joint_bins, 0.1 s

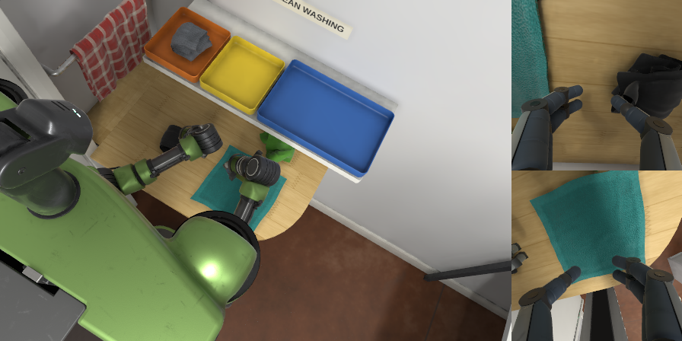R joints -6 -8 126 39 -101 121, 400 -119 148, 0 0 -100, -21 -98 0, 45, tips 0 -32 146, 12 30 147, -12 30 147. L joints -31 3 99 -43 -113 -69, 457 90 59, 15 3 -99, 0 100 3, 40, tips 0 29 146, 12 -28 147, -12 -28 147. Torso joints 678. Base. Camera 15 -260 1284, 37 9 -93, 50 -86 11

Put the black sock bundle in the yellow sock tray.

128 128 128 128 128 128 90 128 128 128 128 128 128 128 128 128 128 127 133 126 127 124 82 128 128 128 128 128 128 128 128 128 128 128 128 128
